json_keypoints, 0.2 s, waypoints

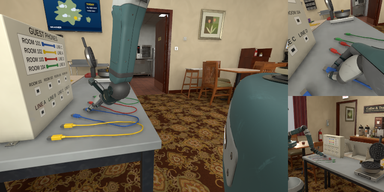R 699 -94 793, 64 42 -64, 54 -84 0, 3, tips 16 32 124, 16 56 126, 7 44 68. Base. Camera 153 235 1023, 56 -78 -28, -81 -59 0
{"arm": {"points": [621.7, -144.2, 869.7, 692.8, -84.5, 792.8, 705.2, -103.8, 792.7], "thumb": [15.6, 32.1, 123.9], "index": [16.3, 56.4, 125.5], "middle": [6.7, 43.8, 67.8]}, "base": [0.0, 0.0, 0.000]}

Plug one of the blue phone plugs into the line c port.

{"arm": {"points": [621.8, -144.7, 877.0, 693.7, -86.2, 800.1, 704.5, -103.0, 800.1], "thumb": [15.9, 42.6, 121.1], "index": [18.0, 45.7, 121.6], "middle": [6.7, 43.7, 65.2]}, "base": [0.1, 0.0, 0.000]}
